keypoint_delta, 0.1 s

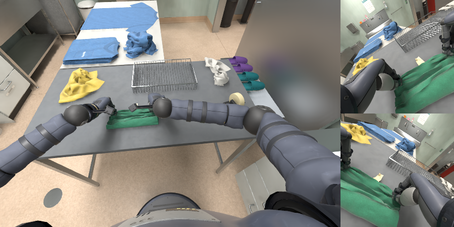R -94 564 434, -20 97 13, -15 -17 97, 0, tips 15 38 125, 21 49 125, 4 49 125, -13 47 122, -27 49 109. L -272 564 412, 16 97 17, 5 17 -98, 0, tips 15 -40 126, 21 -48 125, 4 -50 126, -13 -47 122, -28 -49 110. Base. Head -6 54. Camera 1438, 0 81 58, 100 0 0

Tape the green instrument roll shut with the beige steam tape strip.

R500498497501500504501499504t501515495i499493497m500498499l499500500 L500498497500501504500500504t501484495i499507497m501505498r500499500l500500500 B500500500 E499500
